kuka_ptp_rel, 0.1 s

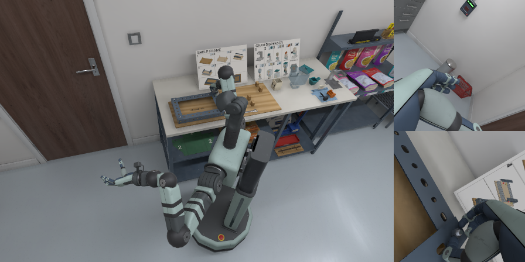R joints 152 20 -69 115 -35 1 -16, 328 -572 881, 0 -1 -100, 80 -59 0, 10, tips 14 23 90, 15 55 91, 5 36 62, -8 34 56. L joints 159 83 79 125 85 21 61, 461 398 1182, 93 -38 -4, -34 -88 34, 81, tips 13 10 103, 18 -89 104, 3 -89 105, -11 -90 102. Torso joints 600. Base. Camera -39 751 2081, 22 -60 -77, -92 -39 4

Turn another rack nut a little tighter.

R: PTP_REL {A1 -0.06, A2 0.14, A3 0.04, A4 -0.07, A5 0.00, A6 0.05, A7 -0.03}
R: GRIP(12.9)
L: PTP_REL {A1 0.01, A2 -0.12, A3 0.01, A4 0.01, A5 0.05, A6 -0.01, A7 0.12}
